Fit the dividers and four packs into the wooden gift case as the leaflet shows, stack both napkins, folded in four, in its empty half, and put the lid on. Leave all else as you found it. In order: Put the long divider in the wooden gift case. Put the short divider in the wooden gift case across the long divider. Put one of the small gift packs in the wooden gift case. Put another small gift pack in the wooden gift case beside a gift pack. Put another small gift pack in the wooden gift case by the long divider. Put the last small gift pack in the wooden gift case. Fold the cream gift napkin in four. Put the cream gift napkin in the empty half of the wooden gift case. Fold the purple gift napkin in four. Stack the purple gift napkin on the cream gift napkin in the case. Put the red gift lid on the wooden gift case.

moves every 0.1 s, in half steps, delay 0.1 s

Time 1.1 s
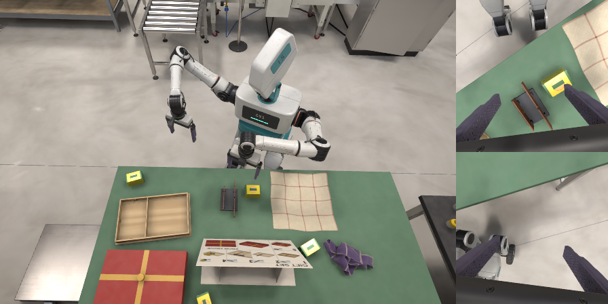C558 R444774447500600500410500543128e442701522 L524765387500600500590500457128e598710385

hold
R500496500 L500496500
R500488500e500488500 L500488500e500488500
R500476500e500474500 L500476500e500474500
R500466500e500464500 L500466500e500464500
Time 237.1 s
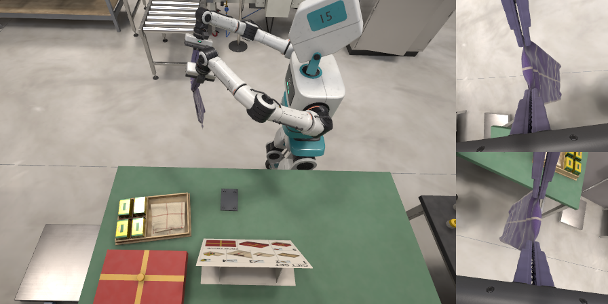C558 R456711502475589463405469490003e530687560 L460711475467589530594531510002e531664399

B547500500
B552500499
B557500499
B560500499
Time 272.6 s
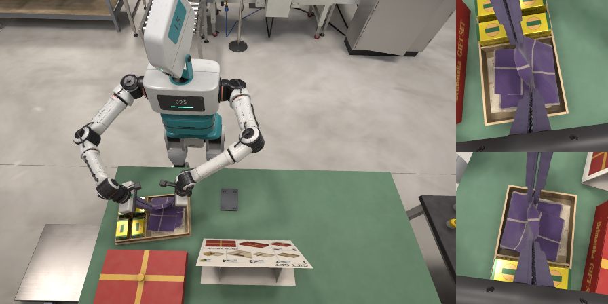C558 R415777342535594505512501401003e350720403 L441782348466594497489499599003e527691384

R501558452490502500500 L503544456490500498500e482528496
R501556458488502500500 L501542462490500498500
R501554464488500500500 L501542466490498500500
R501546470490500500500 L503538472490498500500
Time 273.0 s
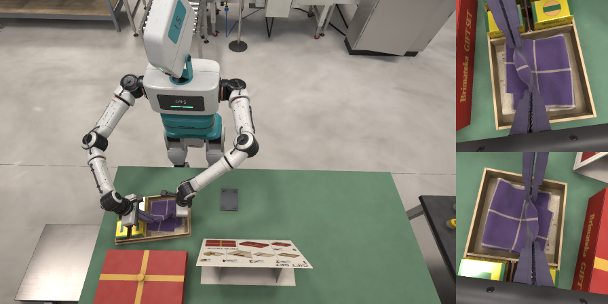C558 R415790332535594499512494401003e357724400 L442792339467594491489505599003e523699382

R500536478492500500500 L502530478492500500500
R498520488 L500516486
hold
hold
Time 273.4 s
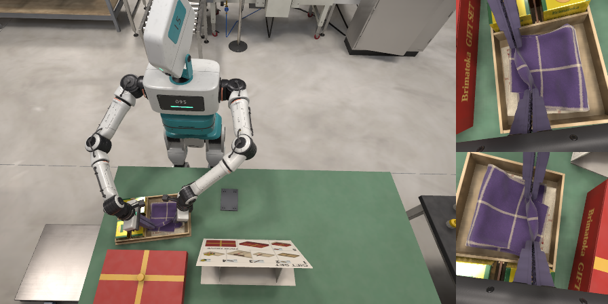C558 R415796327535593494512489401003e360727399 L442797335467594487489509599003e521703382

R500500500
R500500500500500500510 L500498500498500500508
R500502498500500500508 L500500498
R500502498500502500519 L500500498500500500518
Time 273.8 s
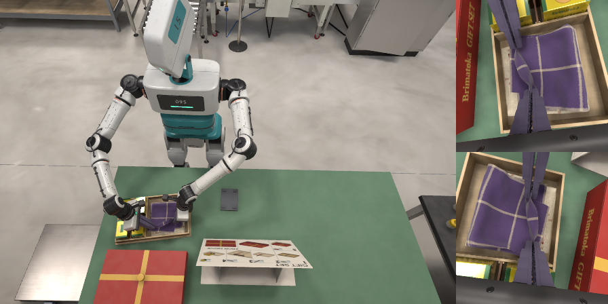C558 R415796327535593494512489401003e360727399 L442797335467594487489510599003e521703382

R502504498 L500500498
R502504496 L500500496
R502502490 L500500488
R502500484 L502500478
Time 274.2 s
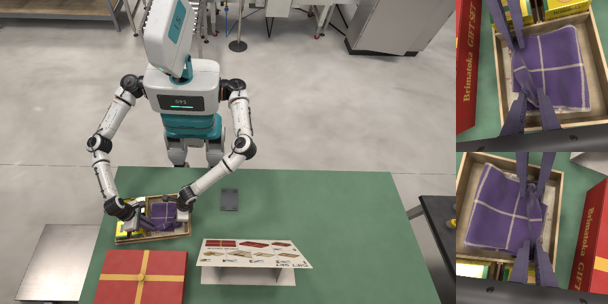C558 R416797327535593494511489401019e361727399 L442797334467594487489510599021e521703382

R502498482 L505500470
R502496480 L505498464
R500480486 L503486470
R500462494 L500472480
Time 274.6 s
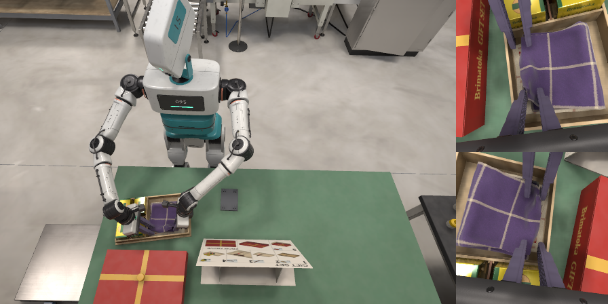C558 R416796323535593494511489401022e365726397 L443796327467594487489510599021e518706382

R498454500 L502458492
R500450502e486474496 L500450500
R500442512 L500444512
R498436522 L498436520
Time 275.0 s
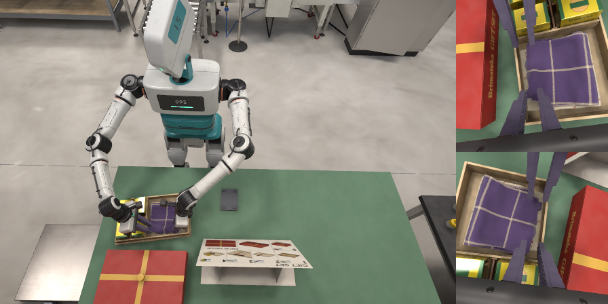C558 R416785323535593494511489401022e363722396 L443787326467594487489510599021e519702382

R495432530 L497430528
R495432532 L495430532
R497446526 L497444526e512456506
R498464518 L498462518
